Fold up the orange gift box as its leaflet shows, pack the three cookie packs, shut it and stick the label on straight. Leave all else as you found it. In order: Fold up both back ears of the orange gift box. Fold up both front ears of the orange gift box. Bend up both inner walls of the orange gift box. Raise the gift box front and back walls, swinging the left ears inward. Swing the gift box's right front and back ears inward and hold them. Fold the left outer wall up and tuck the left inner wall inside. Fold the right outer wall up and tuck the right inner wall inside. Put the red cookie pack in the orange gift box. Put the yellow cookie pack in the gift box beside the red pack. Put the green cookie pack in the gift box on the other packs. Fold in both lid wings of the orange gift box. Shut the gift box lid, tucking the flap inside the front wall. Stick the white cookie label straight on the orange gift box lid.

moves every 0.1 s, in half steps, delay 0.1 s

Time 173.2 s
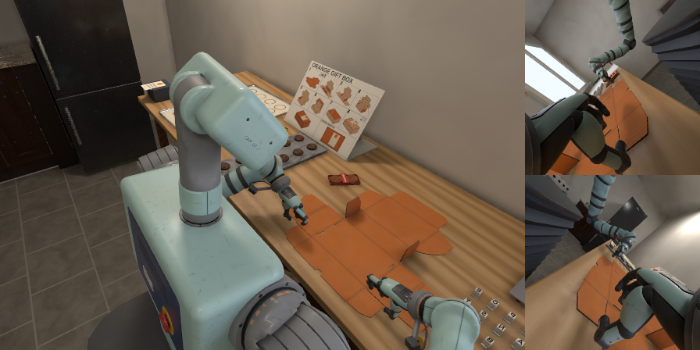C537 R565683359483594531454465582030t512510591i513569591m505537563e548671270 L522683423522594473441535573031t512490591i513431591m505463563e435675436

hold
hold
hold
R496508502 L500508497
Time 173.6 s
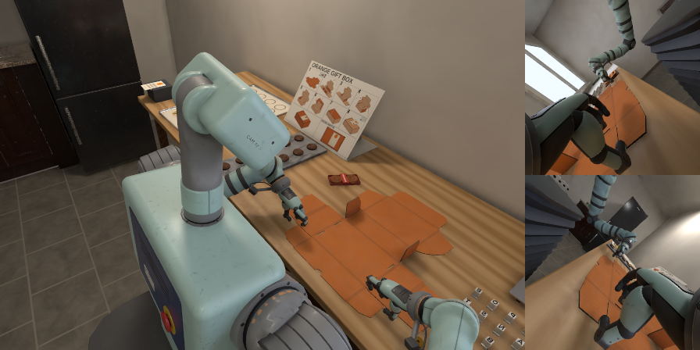C537 R565684359483594530454465582030t512510591i513569591m505537563e548671270 L522684423522594473441535573031t512490591i513431591m505463563e435675436

R495518503 L501518496
R493520505 L501522496
R493518505 L499518494
R491510508 L503510490
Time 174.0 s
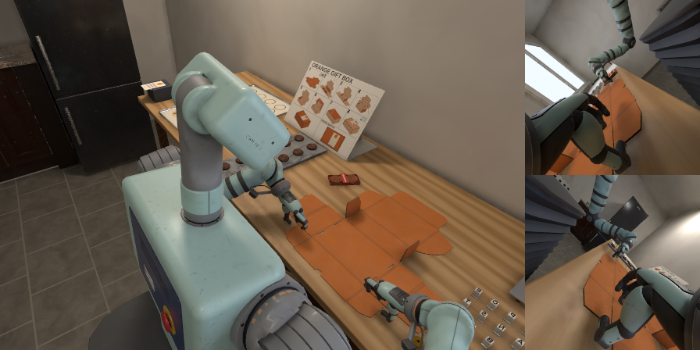C537 R564687360483594530454465582030t512510591i513569591m505537563e546672271 L522687423522594473441535573031t512490591i513431591m505463563e435676434

R487500513500500497500e493508515 L507500485
R490494510494500495500t501500500 L507494488508502503500t501500500
R495490506488500493500 L503490492514502508500
R495486506482500488500 L503486492518500512500
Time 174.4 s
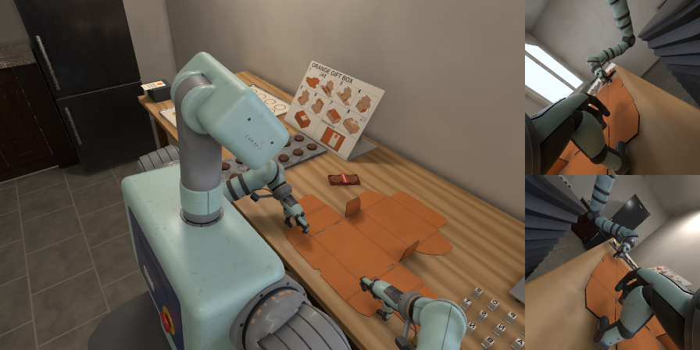C537 R563688362485595528453468582032t512508591i513569591m505537563e546673273 L523688421521595475441532574032t513492591i513431591m505463563e436676433

R491482508475500483500t500502499 L505482491523498516500t500497499e525482530
R490480510472500480500t500503499 L506480487528500520500e535476536
R488480511472500480500 L507480485529502521500t500496499e543470542
R486480514471500479500t500504499 L511480483529500521500
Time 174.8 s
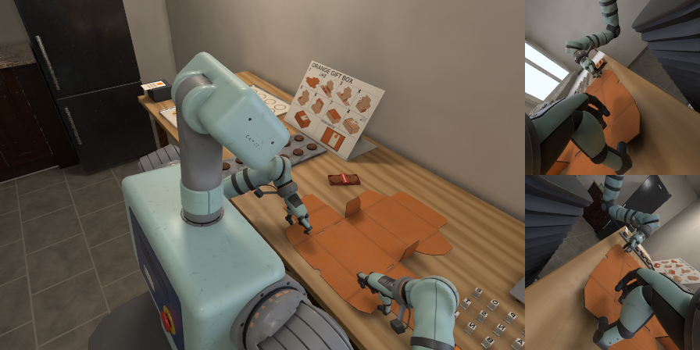C537 R562686363496599511451489586032t513508591i513569591m505537563e555668275 L523686420509599493438511578033t513492591i513431591m505463563e440672440

R486480517471500479500 L511480480529500521500t499495498
R485482519471500479500t500505498 L512482479528500520500
R484484520472500480500t499506498e543464562 L514484476526500518500t499494497
R483486522478500485500 L515486474520500516500
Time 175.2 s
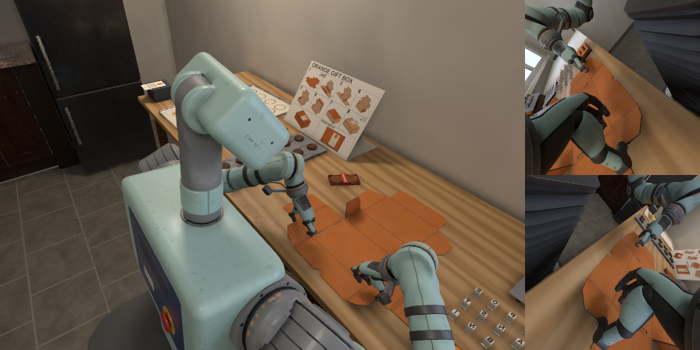C537 R561682365512598488451517586032t513508592i513569591m505537563e567659284 L525682418494599516438484577032t513492592i513431591m505463563e452663449

R481488524486500492500t499506497 L517488475513500510500
R480490525 L518490474506500505500t500494498
R482492526 L520492472499500502500
R482496526506500505500 L520494472491500495500e518516481
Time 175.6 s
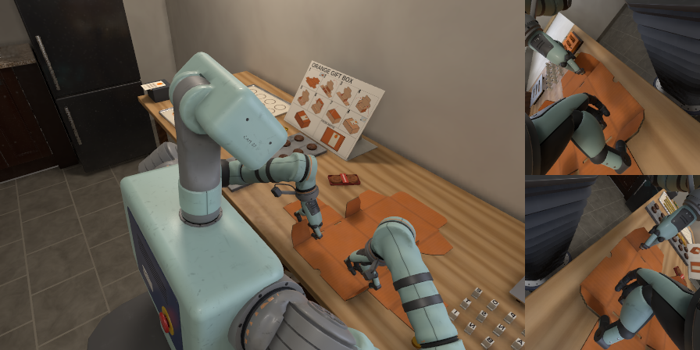C537 R558678370520595476453531583029t512511590i513569591m505537563e573653295 L528678413486595528440469574030t513490590i513431591m505463563e464656452

R482498526514500511500 L520498472485500490500
R483500525520500516500 L517500475478500485500t500499499
R485500522526498518500t501498500 L515500478474500482500t500501500
R486502517529498521500t500497500e455552480 L512502482471500479500t499503501
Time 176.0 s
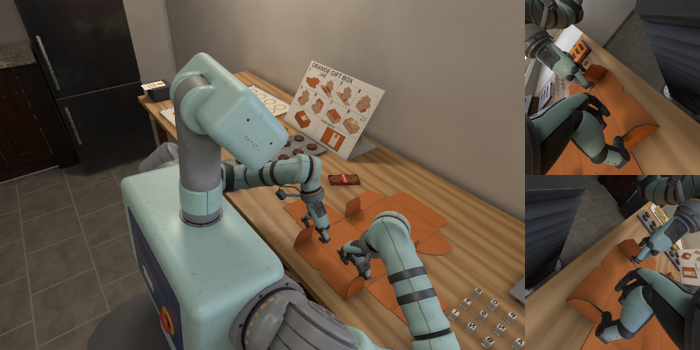C537 R553676376514598485452520585025t513515589i513569591m505537563e571656298 L532676407491598519439480576025t513485589i513431591m505463563e466659448

R488502516531500522500t500496501e449556477 L510502485469500478500t499504501
R491506511531502522500t500495501e446554475 L507506488469500478500t500505501
R493508509529500521500t500495501e445548477 L507508491471500479500t500505501
R493516509522500517500t501493501 L507516491477500484500t500507501
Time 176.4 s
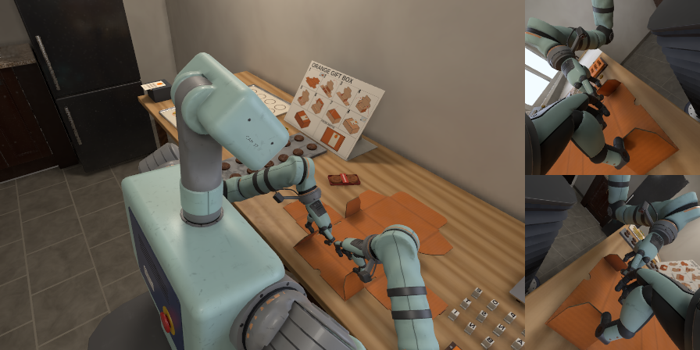C537 R550676380499600507450494587025t512515590i513569591m505537563e562666294 L535676402506600496438507578025t512485590i513431591m505463563e459669441

R491520511516502512500 L507518488483500489500t500505500
R490518510515500510500t501497500 L506518487485500490500
R491518508515500510500 L504518488486500489500t501501500e487526459
R493520505514500508500i499504500 L502518491487500490500i500496500e485524460
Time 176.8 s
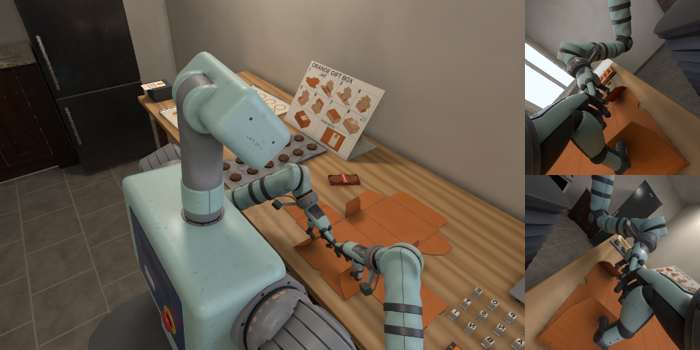C537 R549680383489597521452476584030t513508591i513565591m505537563e552673291 L537680401515597481439524575030t512492591i513435591m505463563e453676432

R496518502512500507500t500500499i499505500 L499518494489500491500
R497516500511500506500t500501499i499505500 L500516497492500491500t501500499i500495500
R498514499508500503500 L498514499495500493500i500496500
R500510497t500501499 L497510500498500496500t500499499
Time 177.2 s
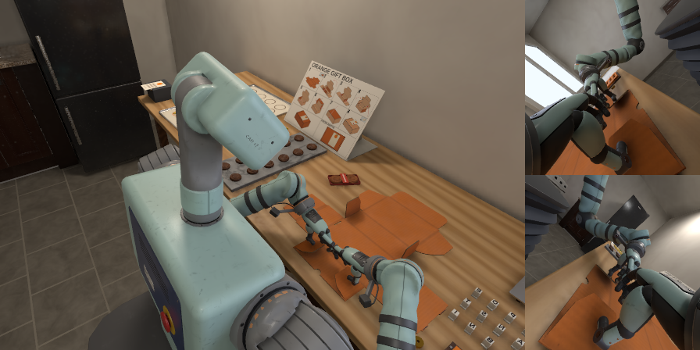C537 R548684383483593532454464581032t513508591i513569591m505537563e545678289 L537684399523593472441536572032t513492591i513431591m505463563e449680425

R500508497 L497508500
R498506499500500500500 L498506499i499500500
R498498499i500499500 L497498500502500501500i500502500
R506464489494500498500i500498500 L493464509505500507500
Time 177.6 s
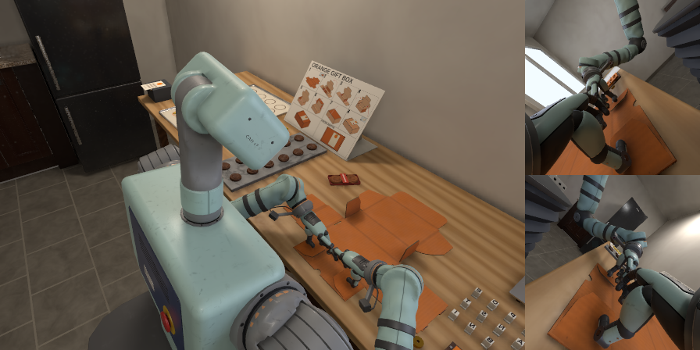C537 R549686383482593533454462580031t513510591i513571591m505537563e543678288 L537686400525592471442538572031t513490591i513429591m505463563e448681423

R516428477489500494500e558466495 L483428522508500509500i500502500
R525418461488500493500e566454484 L473418537511500509500
R537428450489500494500e562450470 L466428552508500506500
R560460450497500498500e541462464 L473460573
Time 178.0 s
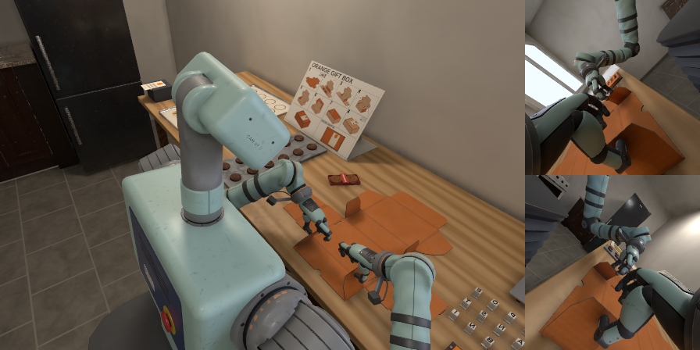C537 R552675378485595527453469583030t513510591i513569591m505537563e553672286 L534675405519595477440530574030t513490591i513431591m505463563e450674435

R580492454502500501500e519476466 L484492592498502499500e482478532
R592506455503500502500e511482473 L490506599497502498500e484482523
R593508456503500502500t500499500e513480480 L492508603497500498500e488480521
R592508458503500502500t500499500e517480485 L492508603497498498500e494478523
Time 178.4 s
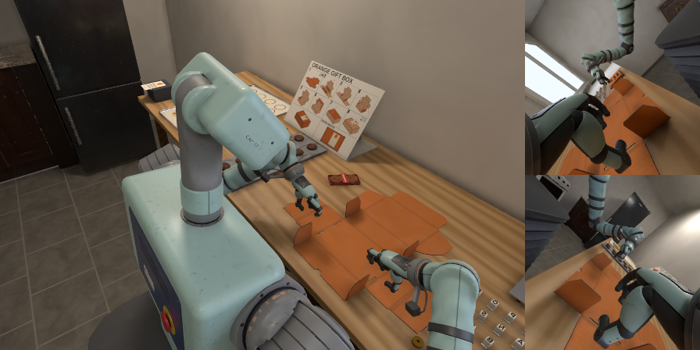C537 R568670367485595527453470583030t513510591i513569591m505537563e559665279 L530671424519595476441531574030t513490591i513431591m505463563e446668444

R590508457503500500500t499500500e519480492 L490508599e499478524
R590510457503500500500t500501500 L490510599500500497500e507476523
R582518461504500501500 L492516591498500496500
R555544472 L494544559
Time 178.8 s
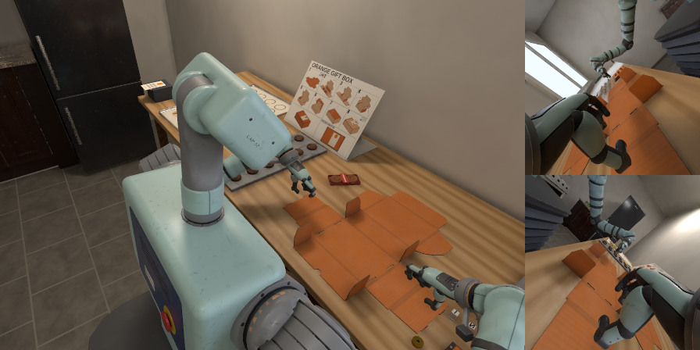C537 R589673358484594530453466582030t513510591i513569591m505537563e563661276 L529673446521594474441534573030t513490591i513431591m505463563e445663450

R526566487 L498566529
R508546496t500499500 L498546509
R498514499 L497514500
hold
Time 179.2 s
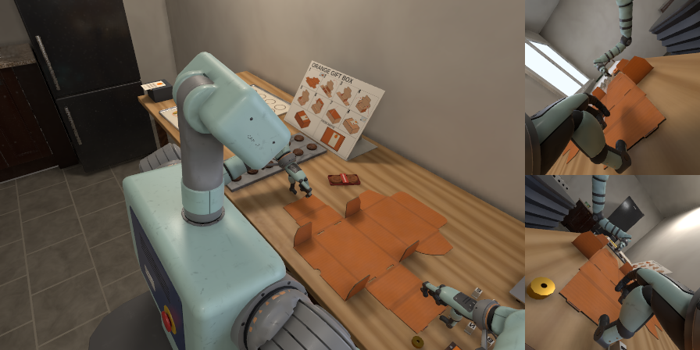C537 R597683354483594531454465581030t513510591i513569591m505537563e562662278 L528683455522594473441535573030t513490591i513431591m505463563e447664449

hold
R496508502 L500506497
R495518503 L502518497
R495520503500502500500 L504522495
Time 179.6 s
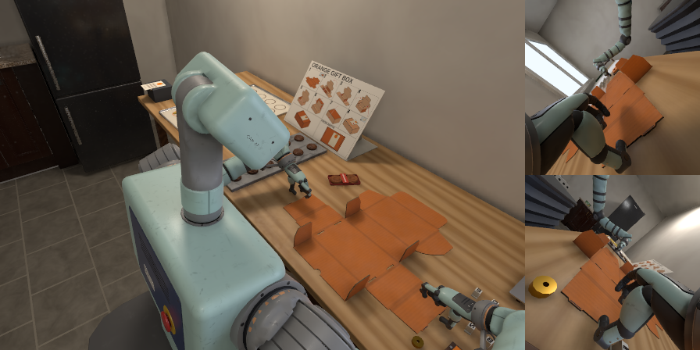C537 R596684354484594531454465581030t513510591i513569591m505537563e562663278 L528684455522594473441535573030t513490591i513431591m505463563e447665448

R493518505 L502518494500502500500
R491510508 L503510490
R488500511498500499500 L507500485502500501500
R490494510494500495500 L507494488506500505500
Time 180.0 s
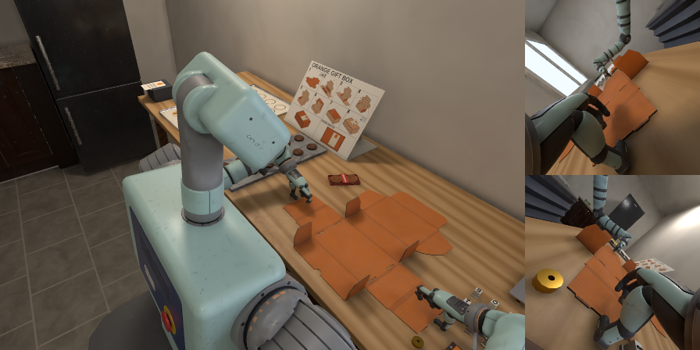C537 R595689356484594531454465582030t513510591i513569591m505537563e560665279 L529689454522594473442535573030t513490591i513431591m505463563e448666446

R494488508489500491500t500501500 L503488492512500507500t500499500
R494484508482500488500 L505484491518500512500
R491480508475500483500t500503499 L506480489525500517500e511488512
R490478510472500480500t500504499 L506478487528500520500
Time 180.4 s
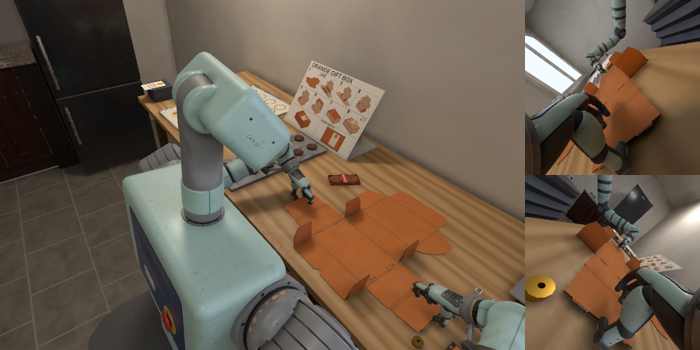C537 R595687357489597522453476585033t513507592i513569591m505537563e562663279 L530687453516597482440524576032t513492591i513431591m505463563e448665448

R488478511471500479500e526476515 L508478483528500520500t500497499
R486478517471500479500t500505498 L511478483529500521500t500496498
R485478519469500481500 L512478479531500519500
R483480522471500482500t500506497 L514480476529500521500t499495498
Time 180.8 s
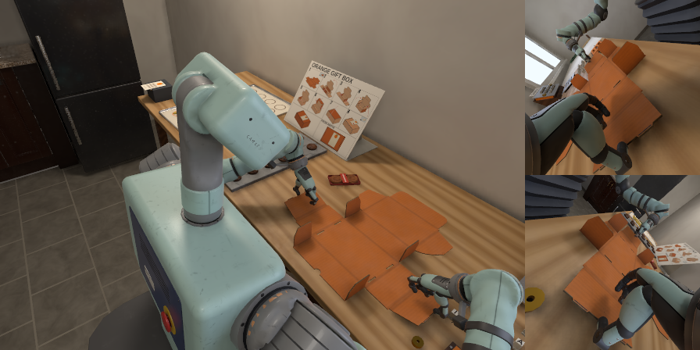C537 R594683359505600499451503587033t513508592i513569591m505537563e568657281 L531683451501600504438497578033t513493592i513431591m505463563e452660452

R480482525472500480500t500506497 L515482474528500520500t500494498
R479484527478500485500 L517484472522500515500
R478486528486500492500t500506497 L518486471513500510500t500494497
R476488530t500506497 L519488469t500493497
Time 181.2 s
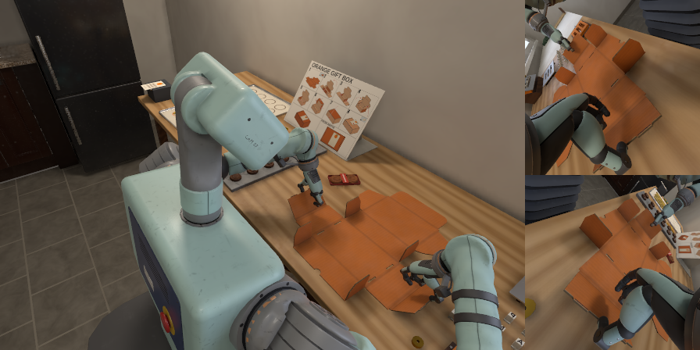C537 R591679362519596479453528584032t513509591i513569591m505537563e575649287 L534679448488596525440472575032t513492592i513431591m505463563e459652456

R478492531 L520490468
R478496531508498506500 L522494469491500495500e520512485
R479498529514498511500 L522498469485500490500e511524480
R482500526520500516500 L520502472478500485500t500499499
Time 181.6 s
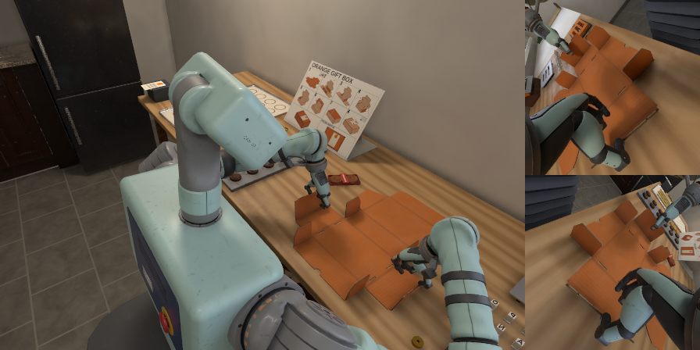C537 R587675368519596478453529584026t512514590i513569591m505537563e576647293 L538675441487596526440471575027t512487590i513431591m505463563e464651456

R483502525526500518500t500498500e476540501 L517502475474500482500t501501500
R485504522529500521500t500497500e468546498 L513504480469500481500t500503500
R486504517531500522500t500496501e468544495 L511506483468502480500t500504500
R489508514531500522500t500495501e467544494 L510508485469500478500t500505501
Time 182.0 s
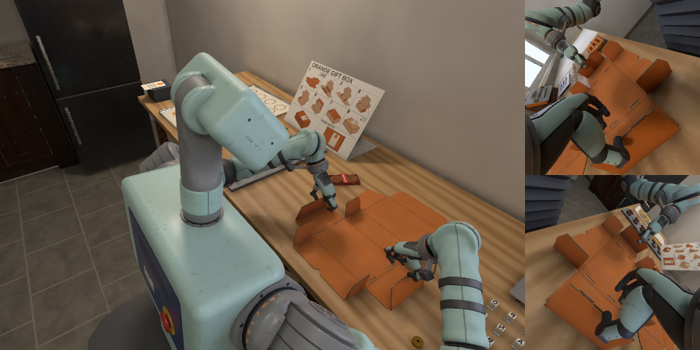C537 R583675375507600495451508587025t513515589i513569591m505537563e572654294 L542675435498600508438493578025t513485589i513431591m505463563e464657451

R491512511529500521500t500495501 L507512488471500479500t500505501
R493520509522502517500t500493501 L506520489476500486500t500506501
R493526512514500514500t500494500 L506528489482500491500t500506500
R493526509511500509500 L506526489488498493500t500504500
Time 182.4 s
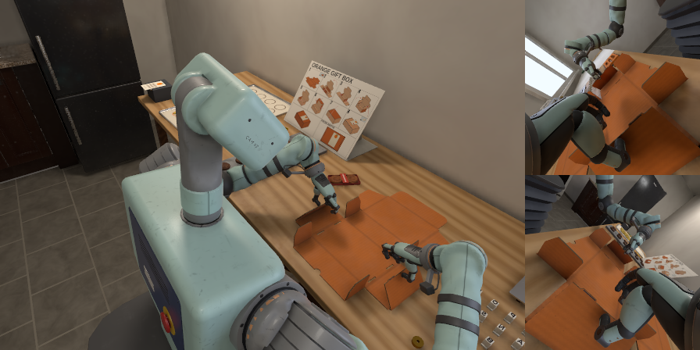C537 R580677378493599515452483586030t513510591i513569591m505537563e566662292 L545677431512599487439517577029t513489590i513431591m505463563e461664446

R492522504509500505500 L502522491492498494500
R502494488506500502500 L489494507
R517464472 L480464525t501501499
R528454458497500498500 L472454539503500502500t501500499e488472531
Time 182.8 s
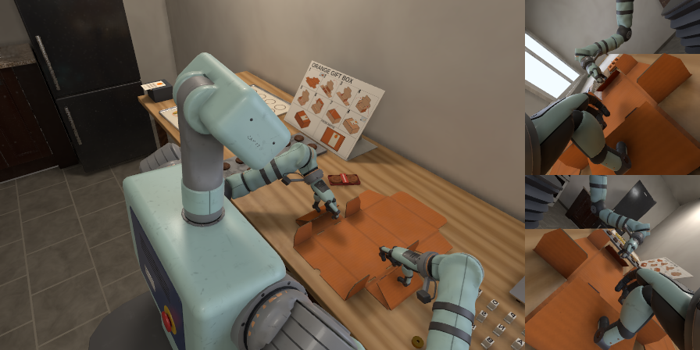C537 R580680379488597522452476585032t512508591i513569591m505537563e563665292 L545681431515597481439524576032t512492591i513431591m505463563e459667443

R532454454492500497500t501500499 L467456545506502505500t501499499e488468534
R519442469491500495500 L478442531506502505500
R503432490492500497500t500501500 L493430509506500505500t500499499
R498452499t500501500e521476506 L498452499t500499500
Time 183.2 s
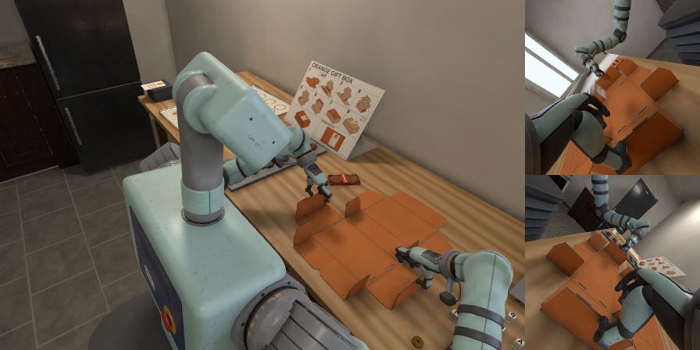C537 R585670371491598517452480586031t513509591i513569591m505537563e569657286 L539670439513598485439520577031t513491591i513431591m505463563e457660451

R498482499 L498482499
R498496499500500500500
hold
hold
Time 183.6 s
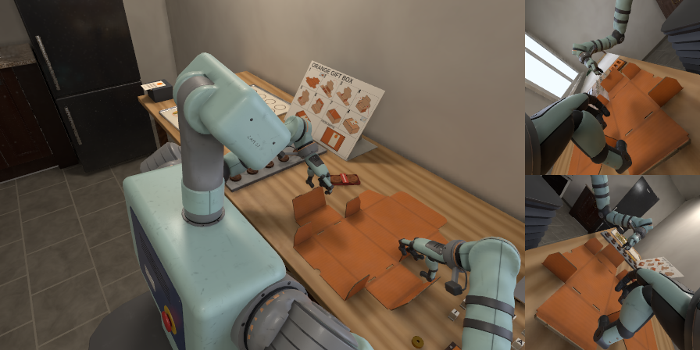C537 R585664371492598516452482586031t513510591i513569591m505537563e571654286 L539664439512598486439518577030t513490591i513431591m505463563e458656454

L497498498
Lt500500501i500499502
Lt501503506i500495508m500500510
Lt501510512i502487513m499491527
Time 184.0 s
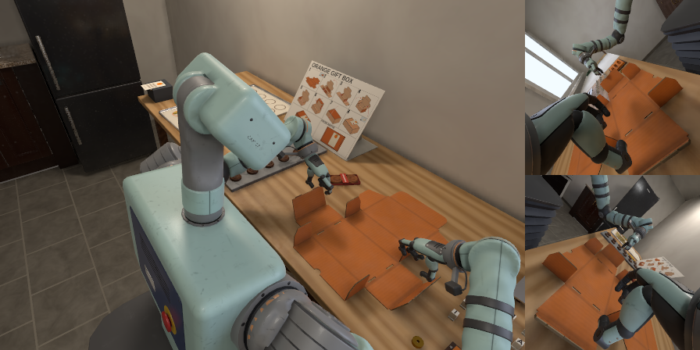C537 R585664371492598516452482586031t513510591i513569591m505537563e571654286 L539664439512598486439518577031t513490592i513430593m505463563e458656454

Lt499516511i504484510m498467539
Lt500517506m499450532
Lt501511501i504495501m500462516
Lt500505500i502497500m500477502
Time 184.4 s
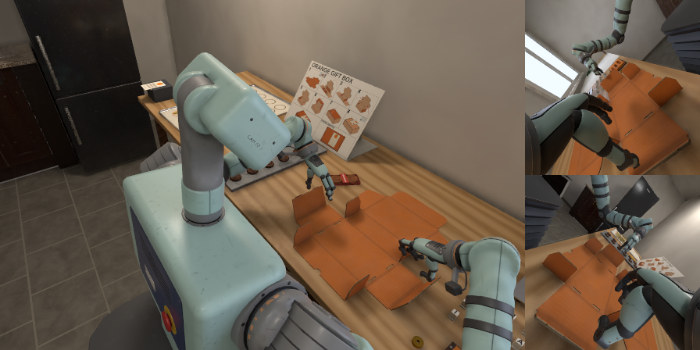C537 R585664371492598516452482586031t513510591i513569591m505537563e571654286 L539664439512598486439518577075t514508604i516413604m503427605e458656454

Lt499502500m500489499
hold
Ri500500501
Rt501498504i500504506m500500506
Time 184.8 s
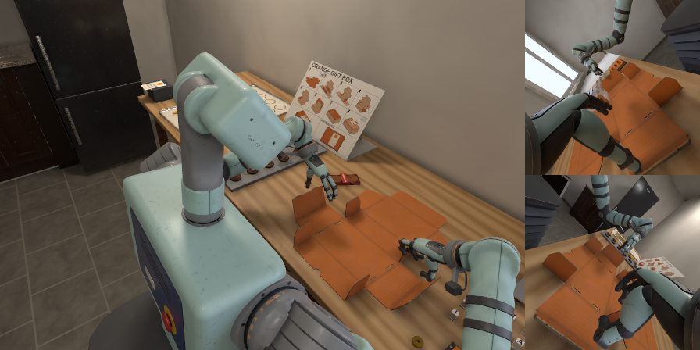C537 R585664371492598516452482586031t513510591i513569591m505537563e571654286 L539664439512598486439518577081t513511603i518411604m503411605e458656454

Rt502492511i502511512m499505523
Rt500485512i504517511m498527538
Rt498484508i504512507m498548535
Rt500488502i504505502m499541520
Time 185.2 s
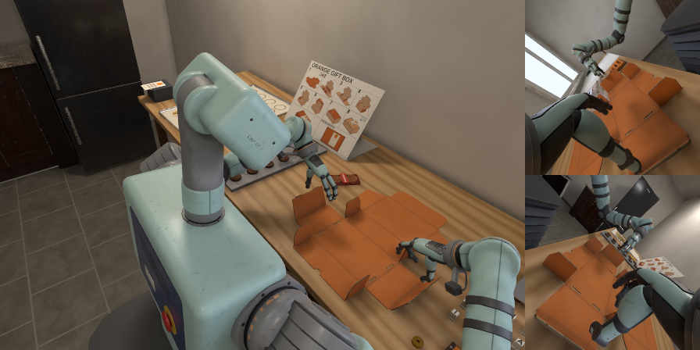C537 R585664371492598516452482586055t514499603i515584604m503549594e571654286 L539664439512598486439518577081t513511603i518411604m503410605e458656454

Rt500495500i502503500m501530505
Rt500497500m501514500
hold
R497496500t499503501i500497501m500500499 Lt500496501i500504501m500502500
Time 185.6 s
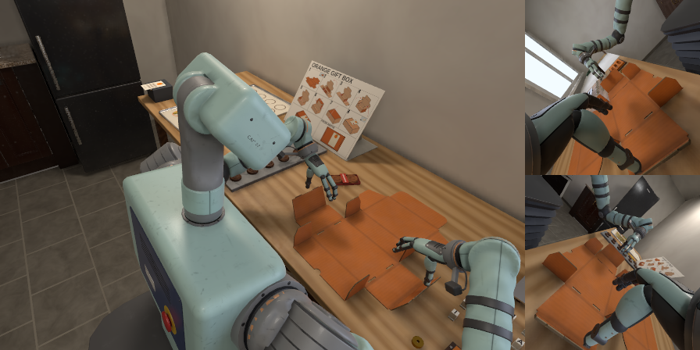C537 R585664371492598516452482586080t513490603i518589604m504588606e571654286 L539664439512598486439518577081t513511603i518411604m503410605e458656454

R476496514t500511501i500491501m500493499 L510496500t500489501i500510501m500507500
R447494532t500514501i500489501m500489500 L526494503t500484501i500514501m500513500
R429492541t500513500i500488500m500488500 L532492505t499487500i500512500m500513500
R425492543t500510500i500489500m500488500e490516535 L533492506t499488500i500511500m500512500
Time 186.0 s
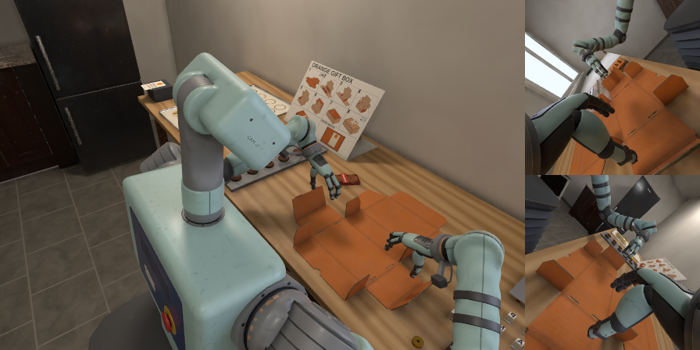C537 R578664375492598516452482586066t513501605i518579605m504581605e571655288 L543664440512598486439518577064t513498605i518423605m503420605e461656454

R425492543t500510500i500489500m500488500e487516538 L535494505t500494500i500510500m500512500
R425492543t500506500i500496500m500495500e489514540 L535494505t500494500i500505500m500505500
R425494543t500505500i500495500m500495500e489514543 L535494505t500496500i500504500m500505500
R426498541t500504500m500498500e488514544 L533496503t500495500i500503500m500501500
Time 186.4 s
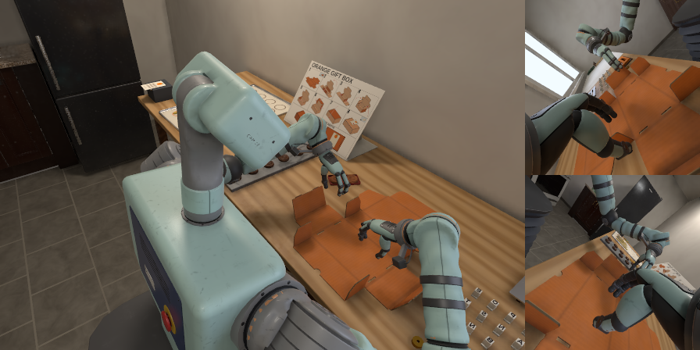C537 R562663385492598516452483586045t513511605i518569605m504569605e569658296 L551663441511598486439518577045t513489604i518433605m503431605e468653453

R426500541500500497500t500499500i500499500m500499500e487510548 L533498503t500501500i500501500
R425500543498498496500t500503500i500497500m500498500e486508553 L535500505502502501500t500497500i500503500m500501500
R425504543498498493500t501514498i500490499m500494499e484506556 L535502505t501500500i500499500m500502500
R425506543498498493500t499500500i500499500m500499500e481504556 L533504503t500499500
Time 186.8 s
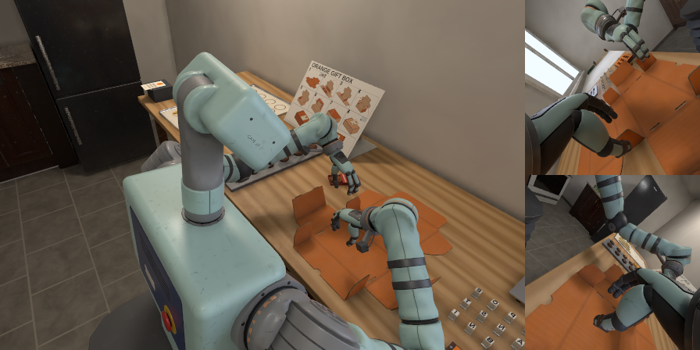C537 R546663395494599514451485586040t513514605i518565606m504567605e567660307 L559663442510598486439517578040t513487604i518436605m504433605e476650451

R426508541498498493500t499497500m499500500e477504558 L533506503503502500500i500499500
R426508541498498493500m500502500e474504559 L533506503
R426508541498498493500e472502562 L533506503503502500500
R428506543498498493500e468498559 L533506503
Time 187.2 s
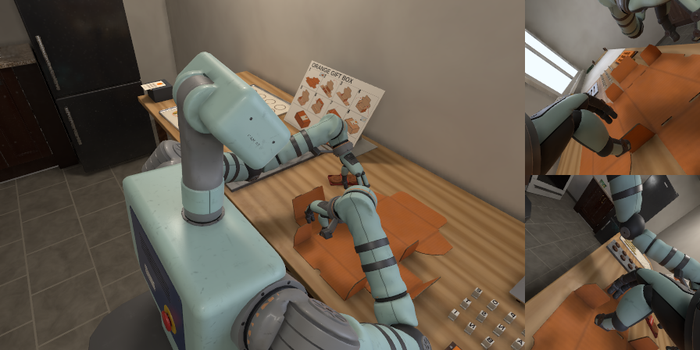C537 R530666405500599511449490586039t512514605i518565606m503566605e562661320 L567665443510599487441517579040t513487605i518435605m504434605e484646448

R449504529498498496500e475498541 L522502502
R478500508 L507498498500500500500
hold
hold
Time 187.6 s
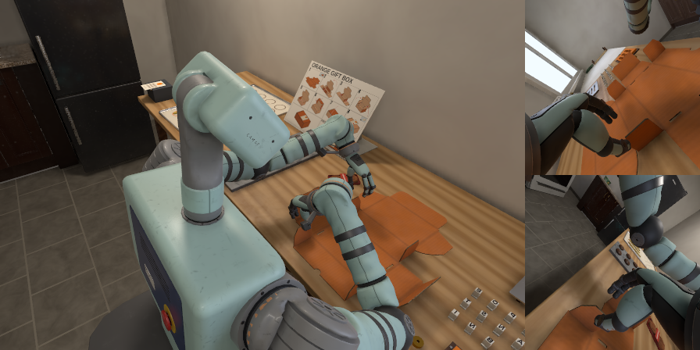C537 R522667411502600510448493585039t512513605i518565606m504566605e557660329 L571667444510599487441516579040t513487605i518435605m504434605e489643446

hold
hold
R500516497t500505500i500496500m500497500e507500491 L497516500t500496500i500504500m500504500
R500536497t500506500i500495500m500496500e511502483 L497534500t500495500i500505500m500505500
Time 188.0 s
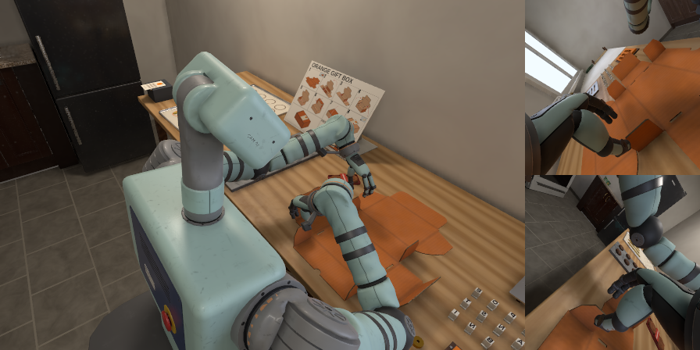C537 R522667411502599510448492585039t512513605i518565606m504566605e557661328 L571667444510599487441516579039t513487605i518435605m504434605e489643446

R500538497t500506500i500495500m500496500e502508484 L497538498i500505500m500505500
R501532498t500505500i500494500m500496500 L498534496t500496500i500506500m500505500
R500532497t500504500i500494500m500496500 L498530496t500496500i500506500m500505500
R498528496t500504500i500494500m500496501 L498526499t500496500i500506500m500505500
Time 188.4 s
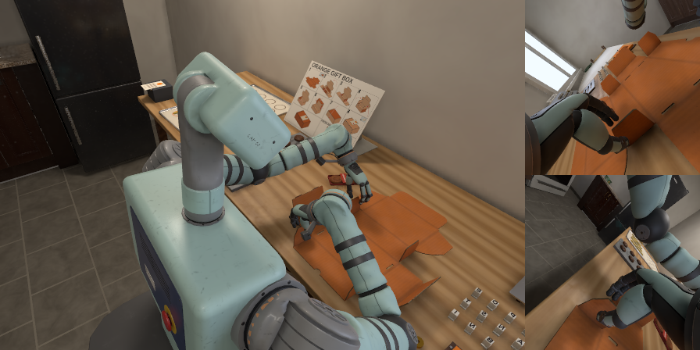C537 R522676411502599510448492585027t512520605i518558606m504561605e558662325 L571676444510599487441516579028t513481605i517441606m504441605e488647444

R500516497t500504500i500494500m500496501 L498516499t500496500i500506500m500505500
R498504499t500504500i500494500m500495500 Lt500495500i500506500m500505500
Rt500504500i500494500m500494500 Li500506500m500505500
Rt500505500i500494500m500494500 Lt500495500i500506500m500505500
